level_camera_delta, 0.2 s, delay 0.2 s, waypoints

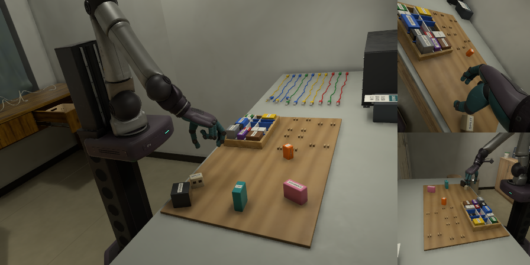R -40 417 866, 0 100 0, 100 0 0, 52, tips 15 13 124, 24 80 125, 6 80 125, -10 40 66, -21 39 60. Base. Camera 1300, -7 40 92, 99 17 0

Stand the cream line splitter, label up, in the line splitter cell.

R455514421500483500501t500500500i499500500m500500500r500500498l500500500 B500501500
